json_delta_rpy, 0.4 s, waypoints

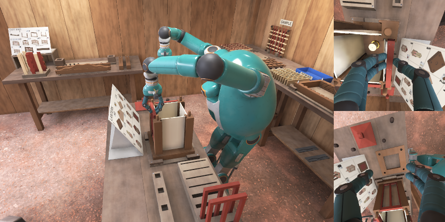R 357 -280 291, 0 1 -100, -99 15 0, 73, tips 0 -46 146, 12 45 146, -12 45 146. L 491 102 233, -2 -2 -100, 100 2 -2, 12, tips 0 16 145, 12 -13 147, -12 -13 147. Base. Camera 599 964 766, -17 -83 -53, -98 20 -1

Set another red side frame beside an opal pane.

{"right": {"position": {"x": -0.4, "y": -0.2, "z": 0.5}, "thumb": {"thumb_x": 0.0, "thumb_y": -0.2, "thumb_z": -0.5}, "index": {"index_x": 0.0, "index_y": 0.4, "index_z": 0.0}, "middle": {"middle_x": 0.0, "middle_y": 0.4, "middle_z": -0.3}}, "left": {"position": {"x": -10.7, "y": 41.2, "z": 37.3}, "rotation": {"roll": 0.0, "pitch": -0.1, "yaw": -8.5}, "grip": 0.26, "thumb": {"thumb_x": 0.0, "thumb_y": 9.0, "thumb_z": -0.2}, "index": {"index_x": 0.0, "index_y": -11.9, "index_z": -0.5}, "middle": {"middle_x": 0.0, "middle_y": -12.1, "middle_z": -0.5}}, "base": {"forward": -0.1, "left": 0.0, "turn_left": 0.0}}
